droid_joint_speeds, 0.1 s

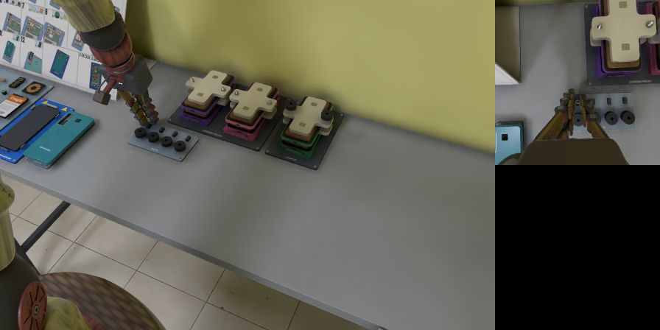R joints -34 27 25 96 -18 21 42, 568 325 35, 24 3 -97, 14 -99 0, 10. Torso joints 195. Base. Camera 23 -338 744, 56 39 -73, 56 -83 -2

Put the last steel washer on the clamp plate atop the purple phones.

[0.00, 0.01, 0.00, -0.01, 0.01, -0.01, -0.01, 0.87, 0.000, 0.000, 0.000, 0.00]
